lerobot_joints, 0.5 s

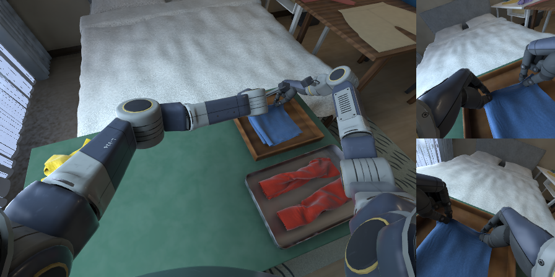R joints 38 54 -40 47 69 -68 -28, 640 -285 847, -9 37 -93, 95 32 4, 0, tips 15 38 125, 18 52 126, 6 45 63, -10 43 56, -22 42 51. L joints -17 70 -86 48 30 -61 106, 607 -180 849, 14 -34 -93, -95 -31 -3, 0, tips 17 -40 125, 17 -52 126, 7 -45 63, -10 -43 56, -22 -42 51. Torso joints 558. Base. Head 0 57. Camera 104 -2 1412, 54 0 -84, 0 -100 0
{"right_j1.pos": 38.3, "right_j2.pos": 54.5, "right_j3.pos": -40.2, "right_j4.pos": 46.9, "right_j5.pos": 69.1, "right_j6.pos": -68.4, "right_j7.pos": -28.0, "right_grip.pos": 0, "right_thumb_x.pos": 14.7, "right_thumb_y.pos": 38.1, "right_thumb_z.pos": 125.1, "right_index_x.pos": 17.8, "right_index_y.pos": 52.4, "right_index_z.pos": 126.0, "right_middle_x.pos": 6.4, "right_middle_y.pos": 44.7, "right_middle_z.pos": 62.7, "right_ring_x.pos": -10.3, "right_ring_y.pos": 43.2, "right_ring_z.pos": 56.0, "right_little_x.pos": -22.0, "right_little_y.pos": 41.7, "right_little_z.pos": 51.0, "left_j1.pos": -16.7, "left_j2.pos": 69.9, "left_j3.pos": -85.6, "left_j4.pos": 47.7, "left_j5.pos": 29.7, "left_j6.pos": -60.6, "left_j7.pos": 105.7, "left_grip.pos": 0, "left_thumb_x.pos": 17.4, "left_thumb_y.pos": -39.9, "left_thumb_z.pos": 124.7, "left_index_x.pos": 16.7, "left_index_y.pos": -52.0, "left_index_z.pos": 125.7, "left_middle_x.pos": 6.6, "left_middle_y.pos": -44.7, "left_middle_z.pos": 62.5, "left_ring_x.pos": -9.8, "left_ring_y.pos": -43.3, "left_ring_z.pos": 55.7, "left_little_x.pos": -21.9, "left_little_y.pos": -41.9, "left_little_z.pos": 51.0, "t1.pos": 558.4, "forward.pos": 0.0, "left.pos": 0.0, "turn_left.pos": 0.0, "pan.pos": -0.1, "tilt.pos": 57.2}

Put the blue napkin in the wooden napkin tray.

{"right_j1.pos": 38.1, "right_j2.pos": 54.5, "right_j3.pos": -40.2, "right_j4.pos": 46.6, "right_j5.pos": 69.0, "right_j6.pos": -68.1, "right_j7.pos": -28.2, "right_grip.pos": 0, "right_thumb_x.pos": 16.8, "right_thumb_y.pos": 53.6, "right_thumb_z.pos": 119.9, "right_index_x.pos": 19.2, "right_index_y.pos": 37.4, "right_index_z.pos": 120.1, "right_middle_x.pos": 6.5, "right_middle_y.pos": 44.5, "right_middle_z.pos": 62.8, "right_ring_x.pos": -10.5, "right_ring_y.pos": 43.5, "right_ring_z.pos": 55.9, "right_little_x.pos": -21.2, "right_little_y.pos": 40.8, "right_little_z.pos": 51.8, "left_j1.pos": -16.9, "left_j2.pos": 69.8, "left_j3.pos": -85.5, "left_j4.pos": 47.3, "left_j5.pos": 29.5, "left_j6.pos": -60.4, "left_j7.pos": 105.8, "left_grip.pos": 0, "left_thumb_x.pos": 16.3, "left_thumb_y.pos": -55.2, "left_thumb_z.pos": 119.0, "left_index_x.pos": 19.0, "left_index_y.pos": -36.6, "left_index_z.pos": 119.7, "left_middle_x.pos": 6.6, "left_middle_y.pos": -44.7, "left_middle_z.pos": 62.4, "left_ring_x.pos": -9.9, "left_ring_y.pos": -43.6, "left_ring_z.pos": 55.5, "left_little_x.pos": -21.6, "left_little_y.pos": -41.9, "left_little_z.pos": 51.0, "t1.pos": 558.4, "forward.pos": -0.1, "left.pos": 0.0, "turn_left.pos": 0.0, "pan.pos": -0.1, "tilt.pos": 57.2}
